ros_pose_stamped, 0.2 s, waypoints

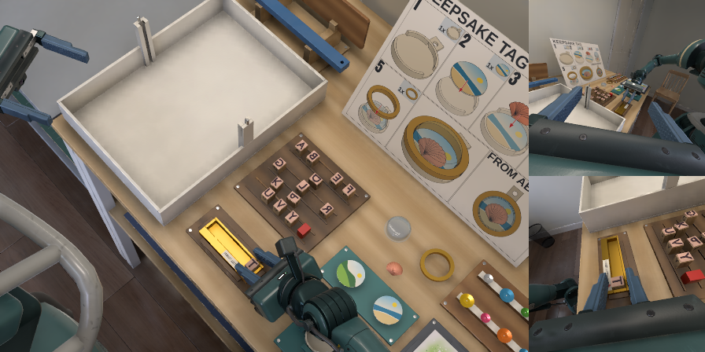R 365 -183 38, 42 66 -62, 85 -53 0, 30. L 491 149 244, -9 -99 -7, -100 9 -1, 110. Base. Camera 10 -278 1092, 44 10 -89, 26 -97 2
right_pose: {position: {x: 0.3650, y: -0.1828, z: 0.0382}, orientation: {x: -0.789, y: -0.434, z: -0.381, w: 0.211}}
right_gripper: {position: 0.0298}
left_pose: {position: {x: 0.4906, y: 0.1489, z: 0.2439}, orientation: {x: 0.490, y: -0.542, z: 0.463, w: 0.501}}
left_gripper: {position: 0.1100}
base: {forward: 0.0000, left: 0.0000, turn_left: 0.000}

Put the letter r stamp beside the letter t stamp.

right_pose: {position: {x: 0.3654, y: -0.1818, z: 0.0422}, orientation: {x: -0.789, y: -0.434, z: -0.381, w: 0.211}}
